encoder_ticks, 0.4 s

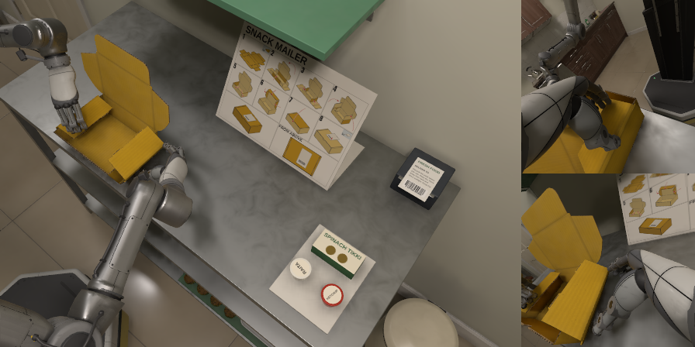R joints 9 37 -19 100 78 -43 27, 587 -199 916, -9 85 -52, 100 6 -7, 104, tips 9 -10 133, 25 113 135, 7 112 135, -11 113 132. L joints 46 34 -50 93 94 -81 -71, 548 72 938, -2 -5 -100, 57 82 -5, 67, tips 12 -9 134, 25 -91 136, 6 -91 135, -11 -92 132. Torso joints 873. Base. Camera 278 -821 1872, 41 33 -85, 62 -78 0
2150,2465,1835,3181,2940,1557,2350,104,9,-10,133,25,113,135,7,112,135,-11,113,132,2574,2432,1477,3104,3117,1123,1244,67,12,-9,134,25,-91,136,6,-91,135,-11,-92,132,873,0,0,2048

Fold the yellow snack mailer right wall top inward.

2230,2415,1873,2990,3190,1448,2193,104,8,-10,133,25,113,134,7,112,135,-11,113,131,2603,2410,1455,3063,3166,1028,1103,77,10,-3,134,25,-99,136,6,-99,135,-11,-99,132,873,0,0,2048
